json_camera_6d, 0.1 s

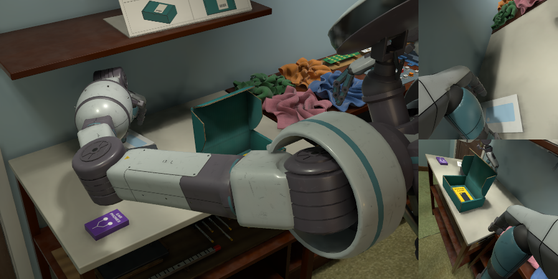R 463 -117 1609, 4 92 40, -95 -9 30, 119, tips 21 -14 152, 30 125 155, 5 130 154. L -251 -35 1725, -14 80 58, -36 50 -79, 66, tips 21 1 154, 21 -117 155, 8 -54 92. Base. Camera 1732, -2 -85 -52
{"right": {"position": [0.463, -0.117, 1.609], "rotation": [-0.315, 0.387, -0.867, -0.948, -0.093, 0.303], "gripper": 0.119, "thumb": [0.021, -0.014, 0.152], "index": [0.030, 0.125, 0.155], "middle": [0.005, 0.130, 0.154]}, "left": {"position": [-0.251, -0.035, 1.725], "rotation": [0.923, 0.319, -0.214, -0.356, 0.501, -0.789], "gripper": 0.066, "thumb": [0.021, 0.001, 0.154], "index": [0.021, -0.117, 0.155], "middle": [0.008, -0.054, 0.092]}, "base": [0.000, 0.000, 0.000]}

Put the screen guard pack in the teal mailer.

{"right": {"position": [0.463, -0.117, 1.610], "rotation": [-0.315, 0.386, -0.867, -0.948, -0.094, 0.303], "gripper": 0.119, "thumb": [0.021, -0.014, 0.152], "index": [0.030, 0.130, 0.153], "middle": [0.005, 0.129, 0.154]}, "left": {"position": [-0.258, -0.035, 1.735], "rotation": [0.849, 0.401, -0.345, -0.513, 0.464, -0.723], "gripper": 0.066, "thumb": [0.021, 0.000, 0.154], "index": [0.021, -0.116, 0.155], "middle": [0.008, -0.054, 0.092]}, "base": [0.000, 0.000, 0.000]}
